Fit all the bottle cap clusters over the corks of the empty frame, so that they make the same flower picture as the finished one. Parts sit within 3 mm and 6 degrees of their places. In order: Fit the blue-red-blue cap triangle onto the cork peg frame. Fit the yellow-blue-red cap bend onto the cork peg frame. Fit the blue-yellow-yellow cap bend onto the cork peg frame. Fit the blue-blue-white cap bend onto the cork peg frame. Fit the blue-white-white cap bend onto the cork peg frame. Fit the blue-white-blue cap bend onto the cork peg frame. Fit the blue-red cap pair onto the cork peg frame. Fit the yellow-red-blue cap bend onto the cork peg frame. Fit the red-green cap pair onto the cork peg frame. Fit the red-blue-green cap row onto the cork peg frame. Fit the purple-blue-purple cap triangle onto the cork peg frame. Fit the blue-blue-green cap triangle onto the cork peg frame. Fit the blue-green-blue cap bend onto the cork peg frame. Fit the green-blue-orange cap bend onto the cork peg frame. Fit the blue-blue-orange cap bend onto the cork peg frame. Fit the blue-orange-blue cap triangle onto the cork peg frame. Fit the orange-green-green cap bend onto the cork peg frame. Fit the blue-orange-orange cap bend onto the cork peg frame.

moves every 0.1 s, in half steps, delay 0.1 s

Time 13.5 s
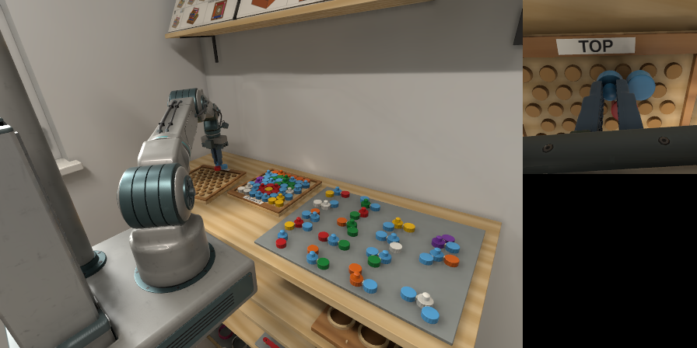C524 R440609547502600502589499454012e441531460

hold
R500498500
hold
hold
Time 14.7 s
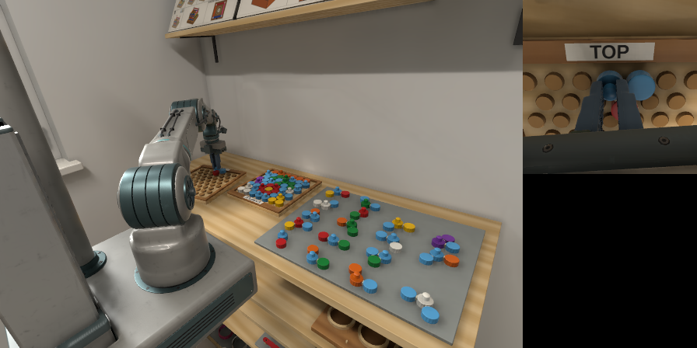C524 R437616548502600503589500455012e440538461

hold
hold
hold
R500500500500500500510
R500500500500500500508
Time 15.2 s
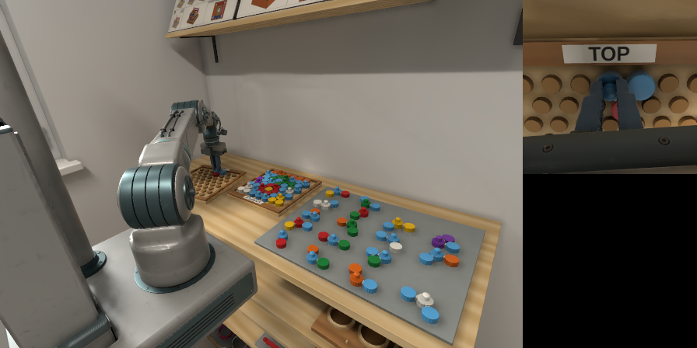C524 R437617548502600503589500455012e440538461

hold
R500500500
hold
hold
R501472498
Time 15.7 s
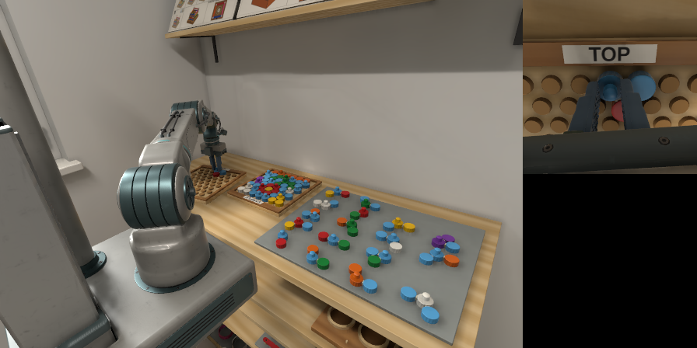C524 R437618548502600503589500455020e440539461

R508448497500498500500
R530450484502494501500
R558476466502490501512
R587492451503486500500
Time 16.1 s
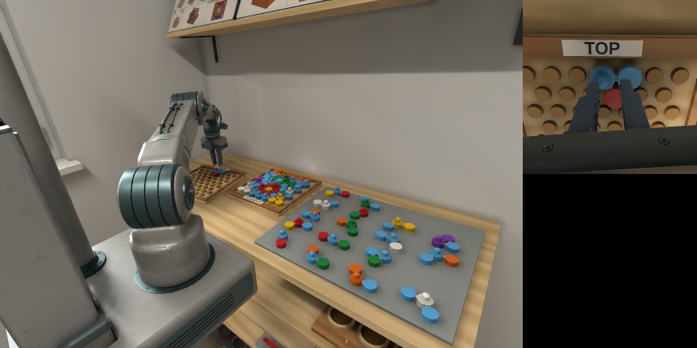C524 R441610546501600503590500457021e442532460

R605494440503482500500
R611498435503480500500
R614498435504478501500
R613500436504480501500
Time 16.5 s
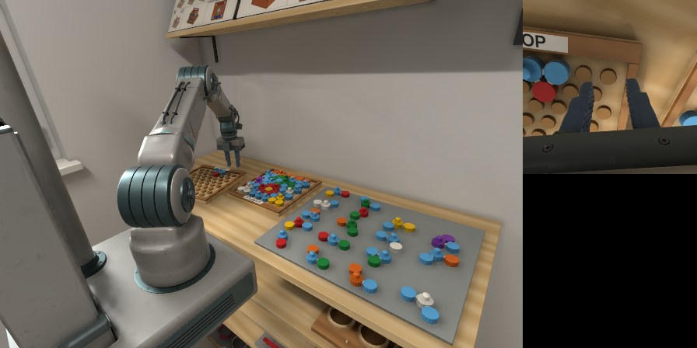C524 R462610535501600506595501469032e453514454

R614498435503480500500
R613500436503480500500
R614498437503480500500
R614498437503480500500
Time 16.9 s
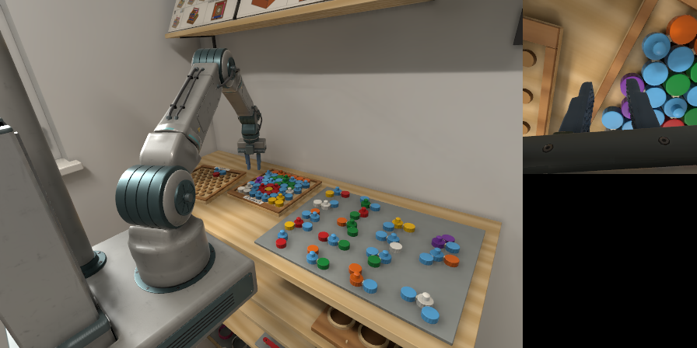C524 R485610522499600508598502483032e467505446

R613498436503480500500
R612500438503480500500
R613500436503480500500
R614500437503480500500
